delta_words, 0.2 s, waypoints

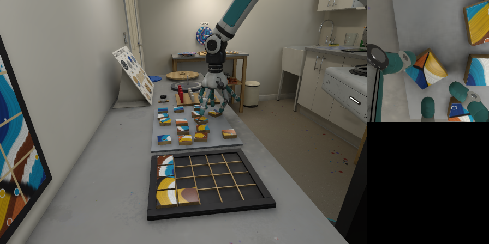R 121 319 853, 0 100 0, -64 0 77, 55, tips 0 -36 147, 112 -37 129, 21 29 146, -21 29 146, -113 -37 129. Camera 364, -2 41 91, 100 4 0

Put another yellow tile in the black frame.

R down 10 away 1 tipaway 0 open 1t500501500i500500500m500501500r500500500l500500500
